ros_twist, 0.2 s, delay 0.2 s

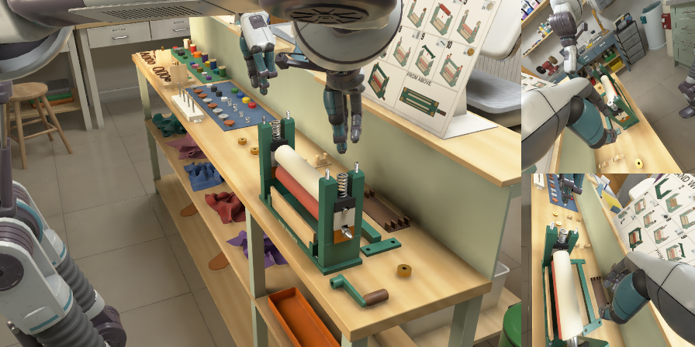R 593 -160 231, 3 -11 -99, 70 71 -5, 39, tips 21 27 153, 34 86 154, 9 86 154. L 533 147 266, 2 -2 -100, 0 100 -2, 19, tips 21 -31 153, 22 -85 155, 9 -55 91. Base. Camera 77 -1001 672, 32 82 -47, 92 -38 -4

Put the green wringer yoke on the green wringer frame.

right_twist: {linear: {x: 0.044, y: 0.057, z: -0.108}, angular: {x: 0.02, y: 0.18, z: -0.57}}
right_gripper: {position: 0.030}
right_thumb: {thumb_x: 0.000, thumb_y: -0.001, thumb_z: 0.001}
right_index: {index_x: 0.000, index_y: 0.000, index_z: 0.001}
right_middle: {middle_x: 0.000, middle_y: -0.003, middle_z: 0.000}
left_twist: {linear: {x: 0.000, y: 0.000, z: 0.000}, angular: {x: 0.00, y: 0.00, z: 0.00}}
left_gripper: {position: 0.019}
left_thumb: {thumb_x: 0.000, thumb_y: 0.000, thumb_z: 0.000}
left_index: {index_x: 0.000, index_y: 0.000, index_z: 0.000}
left_middle: {middle_x: 0.000, middle_y: 0.000, middle_z: 0.000}
cmd_vel: {linear: {x: 0.000, y: 0.000}, angular: {z: 0.00}}
